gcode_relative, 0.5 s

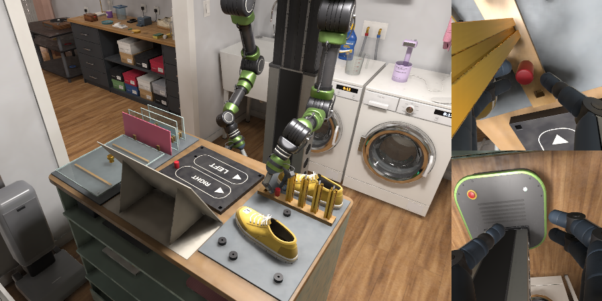R 189 -142 708, 0 -1 -100, 0 -100 1, 50, tips 0 -34 146, 12 33 146, -12 33 146. L 498 248 920, -6 3 -100, 87 -50 -7, 32, tips 0 24 146, 12 -25 146, -12 -25 146. Base. Camera 1422 671 1748, -68 -48 -55, -58 81 0

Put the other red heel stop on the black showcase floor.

T1 G91 G1 X0.0 Y0.0 Z0.0 A0.0 B0.0 C0.0 S50.1
T2 G91 G1 X0.6 Y-0.1 Z-7.9 A0.0 B0.0 C0.0 S0.0
T2 M100 (thumb) 0.0 -9.3 -1.5
T2 M100 (index) 0.0 6.5 -0.3
T2 M100 (middle) 0.0 6.5 -0.4
